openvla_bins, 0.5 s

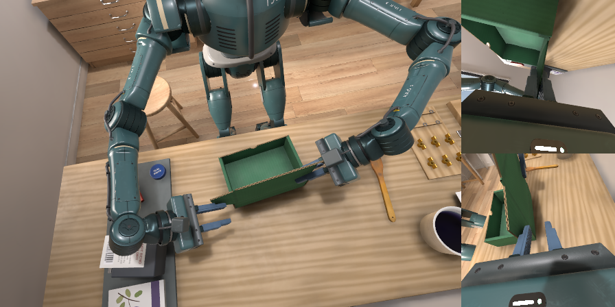R -19 145 539, 85 -4 53, 30 86 -41, 27. L 172 57 564, -74 44 51, 26 88 -39, 7. Base. Camera 680, -9 -39 -91

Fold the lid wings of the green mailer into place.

144 101 138 128 128 128 139 128 128 128 128 128 128 13 128 128 128
